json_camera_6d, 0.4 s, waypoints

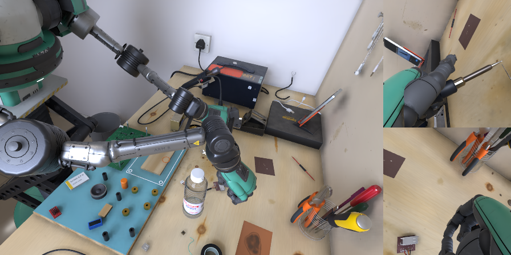R 98 161 591, -26 57 78, 90 44 -3, 0, tips 17 40 106, 19 51 107, 7 43 69, -10 41 61, -22 40 55. L 107 14 802, 20 37 91, -97 -7 24, 0, tips 66 -95 79, 22 -46 76, 5 -43 70, -12 -40 63, -29 -44 58. Base. Camera 558, 7 -77 -64
{"right": {"position": [0.098, 0.161, 0.591], "rotation": [0.364, -0.688, 0.627, 0.895, 0.445, -0.032], "gripper": 0.000, "thumb": [0.017, 0.040, 0.106], "index": [0.019, 0.051, 0.107], "middle": [0.007, 0.043, 0.069], "ring": [-0.010, 0.041, 0.061], "little": [-0.022, 0.040, 0.055]}, "left": {"position": [0.107, 0.014, 0.802], "rotation": [-0.150, 0.928, -0.340, -0.968, -0.067, 0.242], "gripper": 0.000, "thumb": [0.066, -0.095, 0.079], "index": [0.022, -0.046, 0.076], "middle": [0.005, -0.043, 0.070], "ring": [-0.012, -0.040, 0.063], "little": [-0.029, -0.044, 0.058]}, "base": [0.000, 0.000, 0.000]}

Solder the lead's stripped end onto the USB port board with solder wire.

{"right": {"position": [0.098, 0.161, 0.591], "rotation": [0.364, -0.689, 0.627, 0.895, 0.445, -0.032], "gripper": 0.000, "thumb": [0.017, 0.042, 0.105], "index": [0.020, 0.050, 0.107], "middle": [0.007, 0.044, 0.069], "ring": [-0.011, 0.041, 0.061], "little": [-0.021, 0.040, 0.055]}, "left": {"position": [0.108, 0.016, 0.807], "rotation": [-0.150, 0.928, -0.340, -0.968, -0.068, 0.241], "gripper": 0.000, "thumb": [0.064, -0.095, 0.080], "index": [0.023, -0.047, 0.071], "middle": [0.006, -0.044, 0.066], "ring": [-0.012, -0.042, 0.059], "little": [-0.029, -0.044, 0.057]}, "base": [0.000, 0.000, 0.000]}
